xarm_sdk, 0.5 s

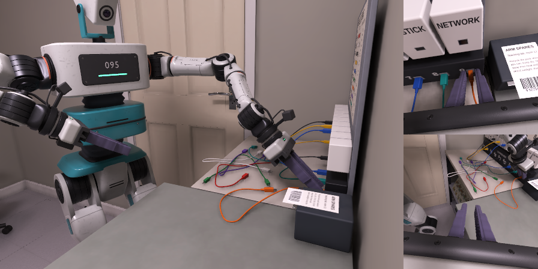R 362 -94 967, 13 83 -54, 99 -15 0, 19. L 745 263 853, 67 24 -70, 34 -94 0, 21. Base. Camera 1013 -391 1193, -71 64 -27, 68 73 -4
right.set_servo_cartesian([362.1, -94.1, 967.4, 179.5, -57.2, 81.6])
right.set_gripper_position(127)
left.set_servo_cartesian([745.1, 262.6, 853.0, -180.0, -45.6, 19.9])
left.set_gripper_position(139)
base.move(0.0, 0.0, 0.0)

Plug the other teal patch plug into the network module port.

right.set_servo_cartesian([362.2, -94.1, 967.4, 179.5, -57.2, 81.6])
left.set_servo_cartesian([731.2, 259.2, 867.9, -179.8, -45.4, 19.7])
